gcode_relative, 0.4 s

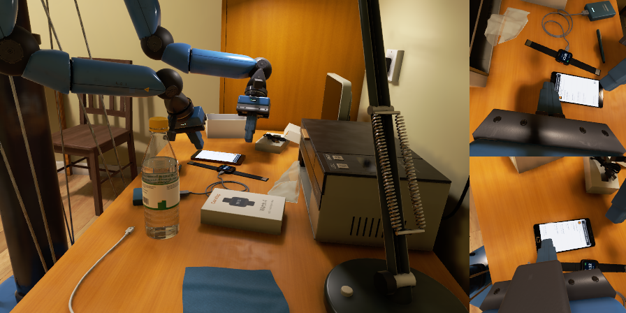R 353 186 49, 13 56 -82, 97 10 22, 0. L 487 243 71, 6 -57 -82, -99 -11 0, 0. Base. Camera 745 -676 351, -29 90 -34, 95 32 4

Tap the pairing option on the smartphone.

T1 G91 G1 X57.2 Y18.5 Z-13.6 A0.4 B0.4 C0.5 S0.0
